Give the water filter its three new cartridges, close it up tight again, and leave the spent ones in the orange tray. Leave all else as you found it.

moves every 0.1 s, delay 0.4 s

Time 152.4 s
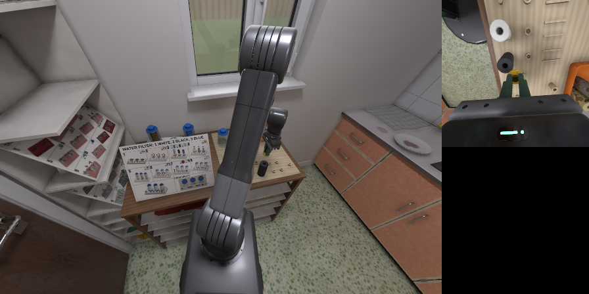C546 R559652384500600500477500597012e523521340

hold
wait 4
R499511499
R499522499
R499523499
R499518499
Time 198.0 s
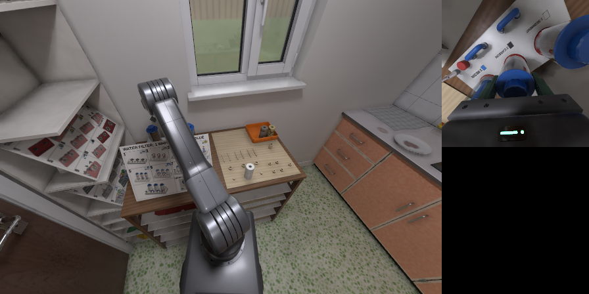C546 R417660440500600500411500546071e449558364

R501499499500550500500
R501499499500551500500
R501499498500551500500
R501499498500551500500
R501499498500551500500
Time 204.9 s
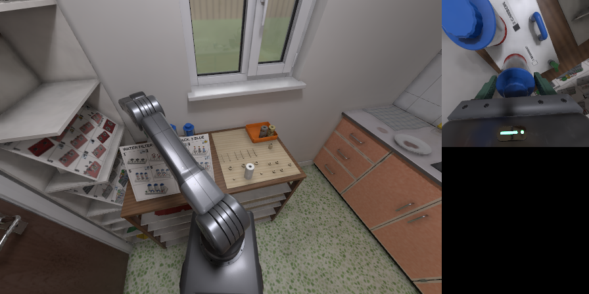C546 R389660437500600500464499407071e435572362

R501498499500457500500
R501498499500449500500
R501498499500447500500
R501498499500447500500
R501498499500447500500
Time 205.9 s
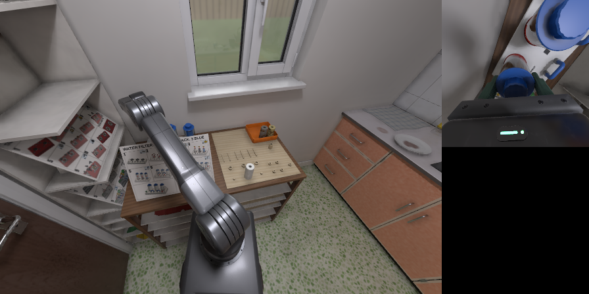C546 R389660437500600500575499434071e435572362

R501498499500447500500
R501498499500447500500
R501498499500447500500
R501498499500447500500
R501498499500447500500
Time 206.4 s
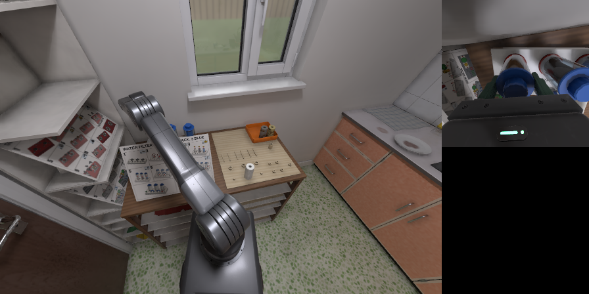C546 R389660437501600500593499538071e435572362

R501498499500447500500
R501498499500447500500
R501498499500446500500
R501498499500446500500
R501498499500449500500
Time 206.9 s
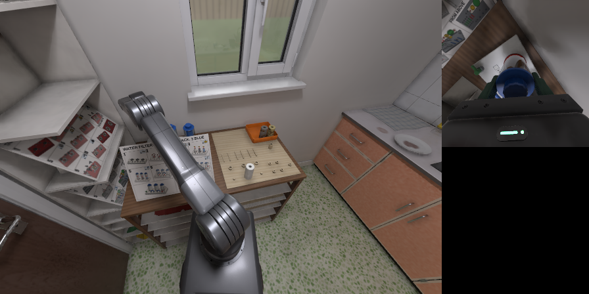C546 R389660437500600500518499598071e435571361

R501498499500457500500
R501498499500468500514
R501498499500483500510
R501498499500494500500
hold
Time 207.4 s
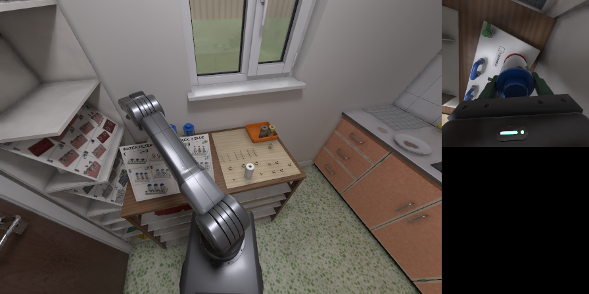C546 R389659437500600500434499575071e435571361

hold
hold
hold
hold
R501499498500516500500
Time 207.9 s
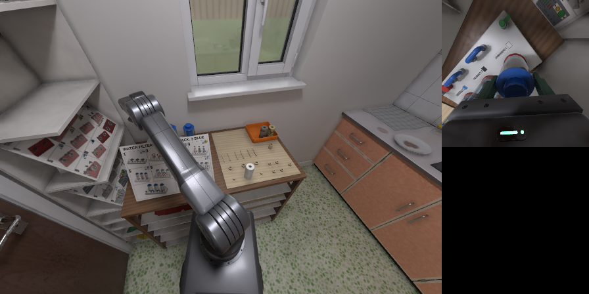C546 R389659437500600500414499551084e435571361

R501499498500532500500
R501499499500543500500
R501499499500549500500
R501499499500552500500
R501499499500552500500
R501499499500552500500
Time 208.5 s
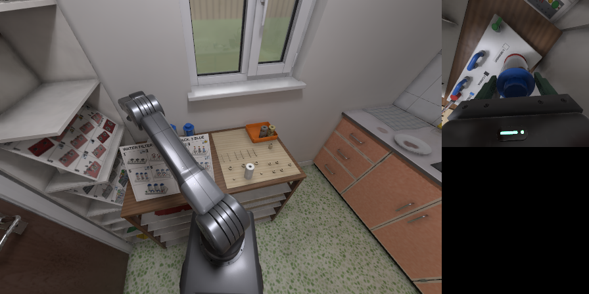C546 R389659437500600500429500570081e435571361

R501499499500552500500
R501499498500552500500
R501499498500552500500
R501499499500553500500
R501499499500553500500
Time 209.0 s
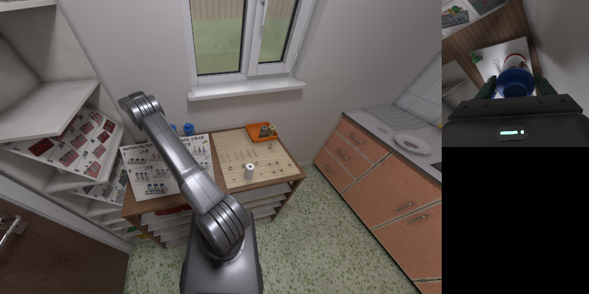C546 R389659437500600500526500596081e435571361

R501499499500552500500
R501499499500552500500
R501499499500552500500
R501499499500552500500
R501499499501552500500
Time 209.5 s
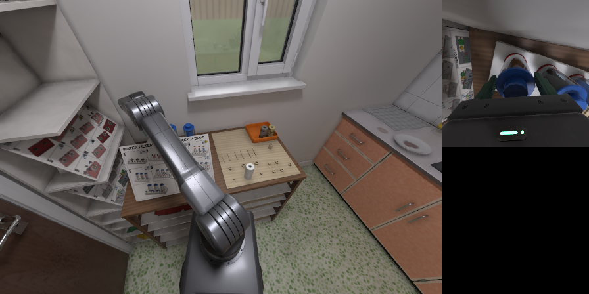C546 R389660437501600500595499530081e435572362

R501499498501551500500
R501499498500543501500
R501498499500531501500
R501498500500517500500
hold
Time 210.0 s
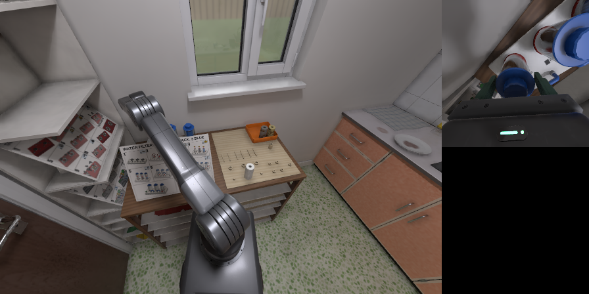C546 R389660437501600500578499437081e435572361

hold
R501499499500500500460
R501499499500500500460
R501499499500500500460
hold
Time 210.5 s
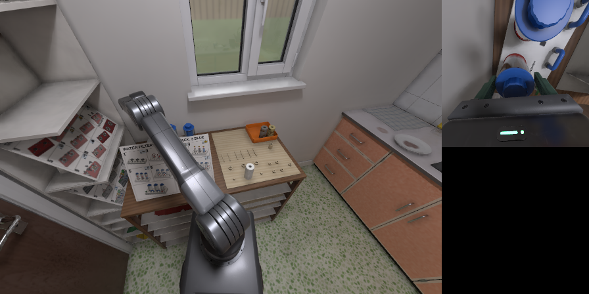C546 R389659437500600499547499412081e435572362

hold
R501499498500500500460
R501499498500497500490
R501499498500484500490
R501499498500469500490
R501499498500458500500
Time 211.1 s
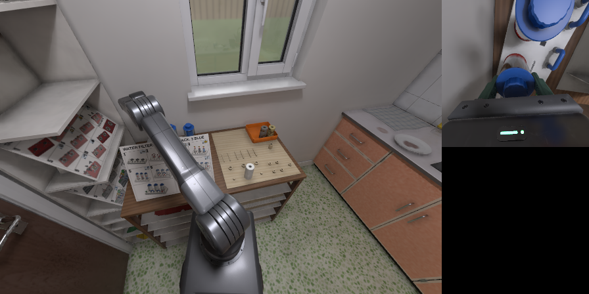C546 R389659437500600499547499412070e435572362

R501499498500451500500
R501499498500448500500
R501499498500447500500
R501499498500447500500
R501499498500447500500
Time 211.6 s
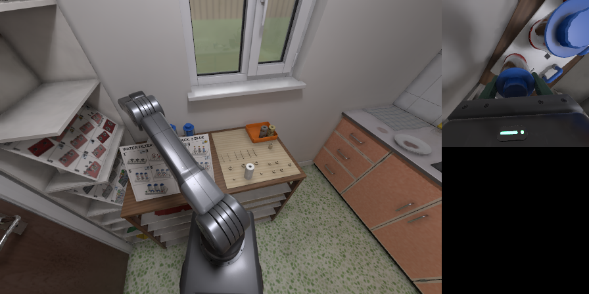C546 R389659437500600500589499454070e435572361

R501499498500447500500
R501499498500447500500
R501499498500448500500
R501499498500448500500
R501499498500447500500
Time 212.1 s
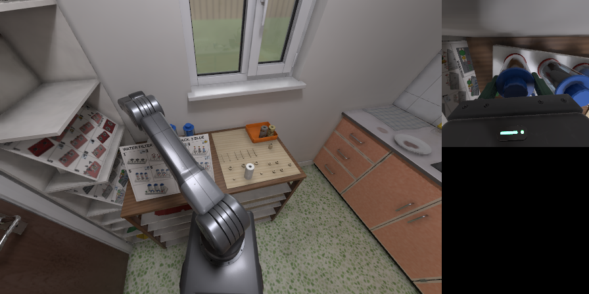C546 R389659437501600500587499550070e435571361

R501499498500447500500
R501498498500447500500
R501498498500447500500
R501498498500447500500
R501498498500449500500
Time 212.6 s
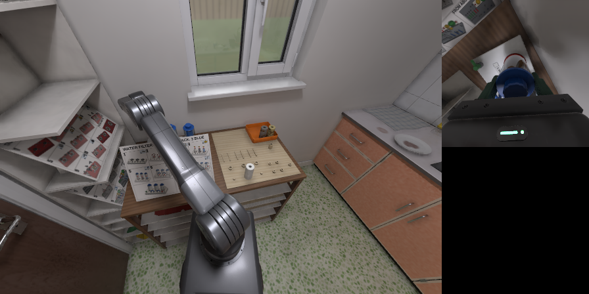C546 R389659437500600501506499600070e435571361

R501498498500457500500
R501499498500468500514
R501499498500482500511
hold
hold
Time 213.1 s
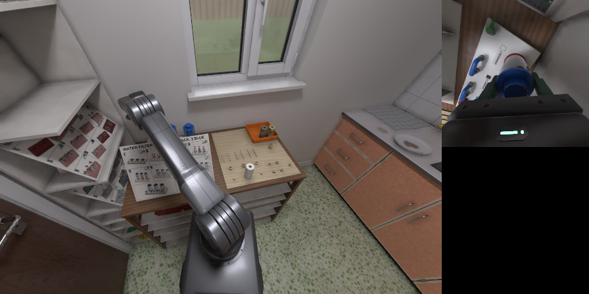C546 R389659437500600501424499564070e435571361

hold
hold
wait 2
R501498499500515500500
R501498499500532500500
R501499499500543500500
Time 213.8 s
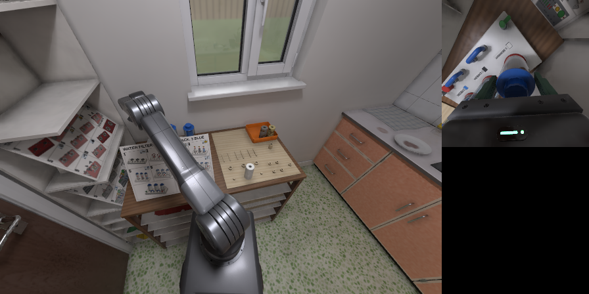C546 R389659437500600500414499552081e435571361

R501499499500549500500
R501499499500552500500
R501499499500552500500
R501499499500552500500
R501499499500552500500
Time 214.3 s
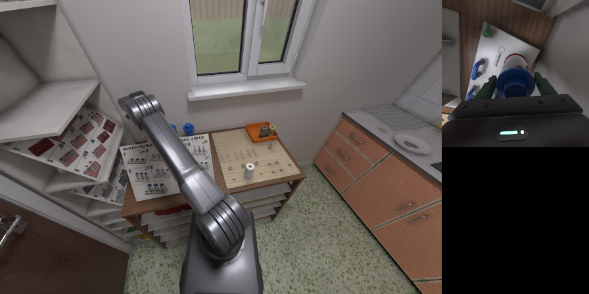C546 R389659437500600500459500591081e435571361

R501498499500552500500
R501498499500552500500
R501499499500552500500
R501499499500553500500
R501499499500553500500
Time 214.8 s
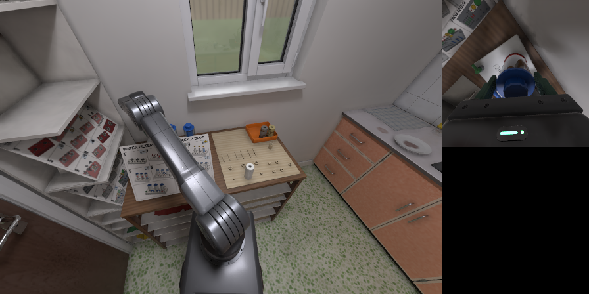C546 R389659437501600500545500589081e435571361

R501499499500552500500
R501499499500552500500
R501499499501552500500
R501499499501552500500
R501499498500551501500
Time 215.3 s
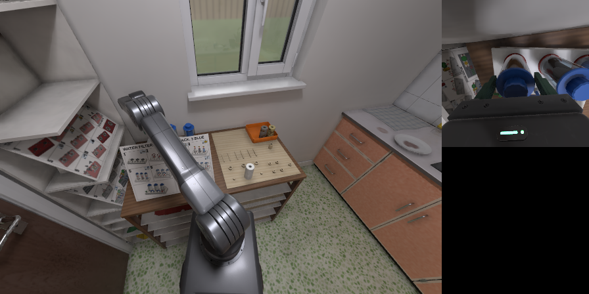C546 R389659437501600499600499501081e435572362

R501499499500542501500
R501498499500531500500
R501498499500517500500
R501499499500506500500
hold
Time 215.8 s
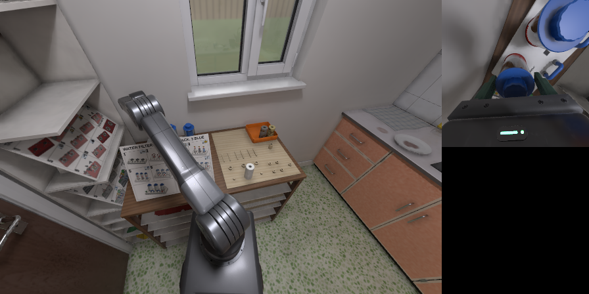C546 R389659437500600499566500424081e435571362

R501499499501500500460
R501499499501499500460
R500498499500499500460
hold
R501499499500500500460
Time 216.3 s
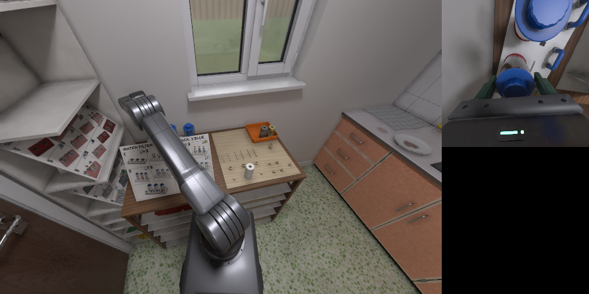C546 R389659437500600500547500412081e435571361

R501499499500500500490
R501499499500498500490
R501499499500485500490
R501499499500470500500
R501499499500458500500
R501498499500451500500
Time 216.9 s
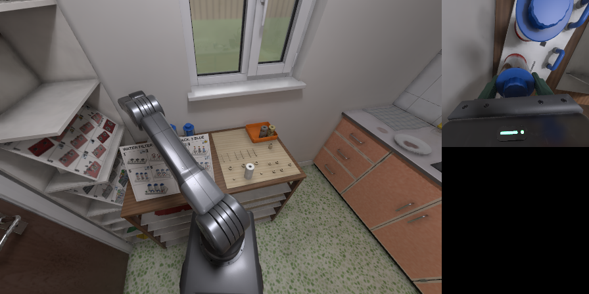C546 R389659437500600500548500412071e435571362

R501498499500448500500
R501498499500448500500
R501498499500448500500
R501498499500447500500
R501498499500447500500
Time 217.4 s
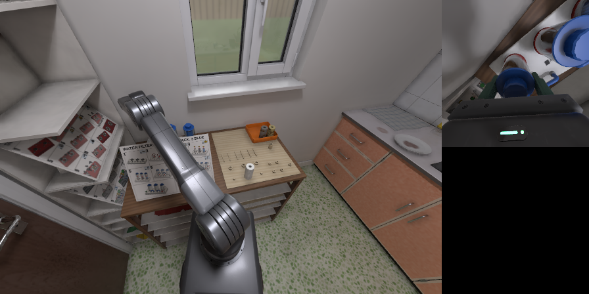C546 R389659437500600500593500463071e435571361

R501498499500448500500
R501498499500448500500
R501498499500448500500
R501498499500448500500
R501498499500448500500
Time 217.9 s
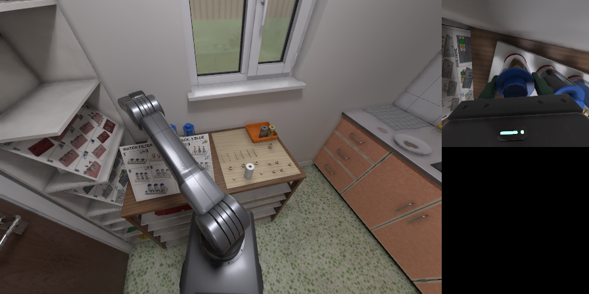C546 R389659437500600500575500566071e435571361

R501498499500447500500
R501498499500447500500
R501498499500448500500
R501498499500450500500
R501498499500458500500
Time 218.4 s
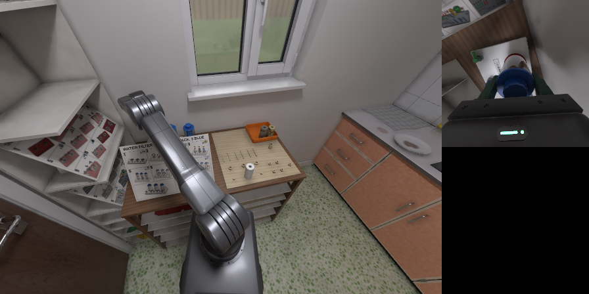C546 R389658437500600500486500599071e435571361

R501498499500468500514
R501498499500482500510
hold
hold
hold
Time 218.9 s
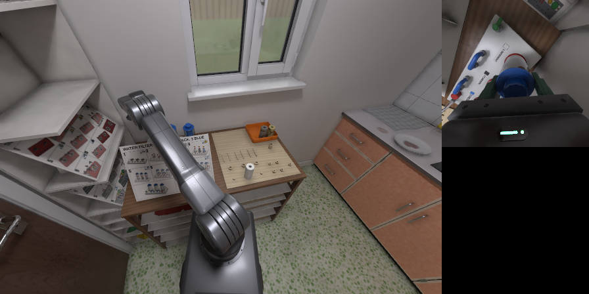C546 R389658437500600500420500560071e435571361

hold
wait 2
R501499499500515500500
R501499499500532500500
R501499499500543500500
R501499499500549500500
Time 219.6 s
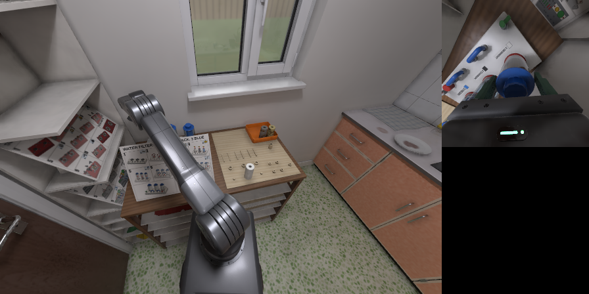C546 R389658437500600500414500552081e435571361

R501499499500552500500
R501499499500552500500
R501499498500552500500
R501499498500552500500
R501499499500552500500
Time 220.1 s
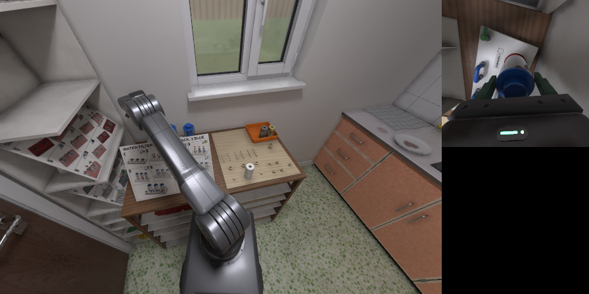C546 R389658437500600500468500595081e435571361

R501499499500553500500
R501499499500553500500
R501498499500552500500
R501499499500552500500
R501499499500552500500
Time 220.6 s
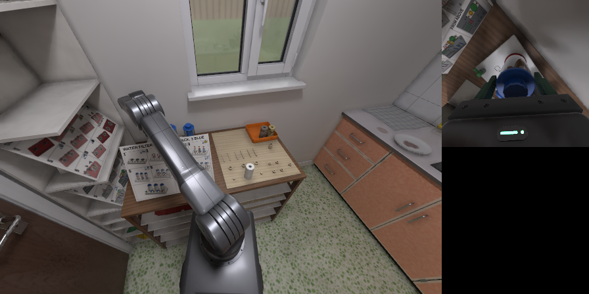C546 R389658437500600500553500585081e435571361

R501499499500552500500
R501499499500552500500
R501499499500552500500
R501499499500551500500
R502499498500543500500
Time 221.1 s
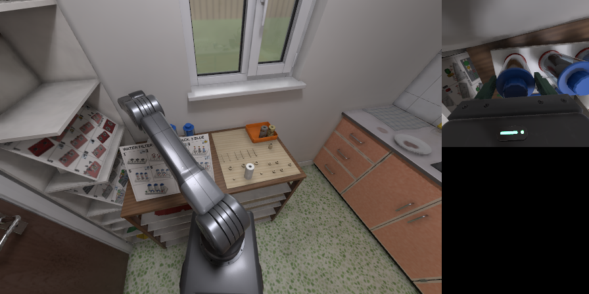C546 R389658437500600500600500501081e435571361

R502499498500531500500
R501499499501517500500
hold
hold
R501498499500500501460
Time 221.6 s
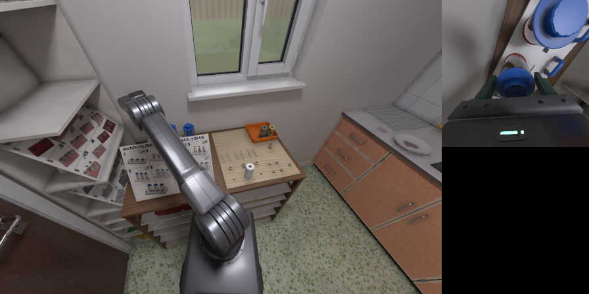C546 R389658437500600499556499417081e435571362

R501498499500500501460
R501498499500500500460
R501499499500500500460
R501499499500497500490
R501499499500484500490
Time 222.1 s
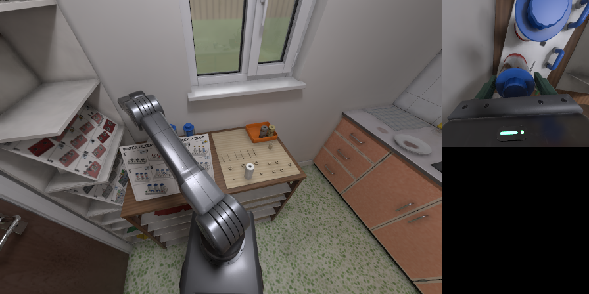C546 R389658437500600500547500412080e435571361

R501499499500470500490
R501499499500458500500
R501499499500451500500
R501499499500448500500
R501499499500448500500
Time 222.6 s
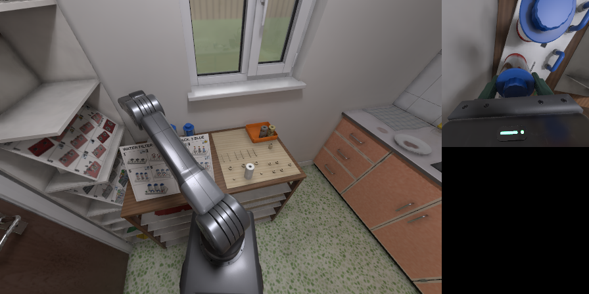C546 R389658437500600500561500421070e435571361

R501499499500448500500
R501499499500448500500
R501498499500448500500
R501498499500447500500
R501498499500447500500
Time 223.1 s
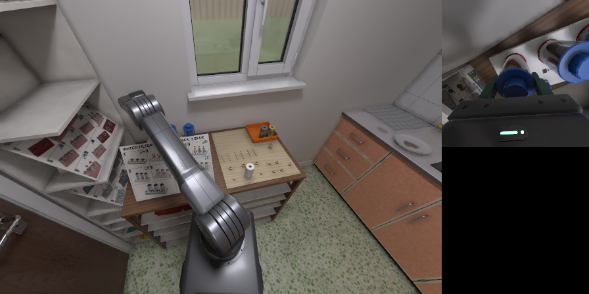C546 R389658437500600500600500492070e435571362

R501498499500448500500
R501498499500448500500
R502498499500448500500
R502498499500448500500
R501498499500448500500
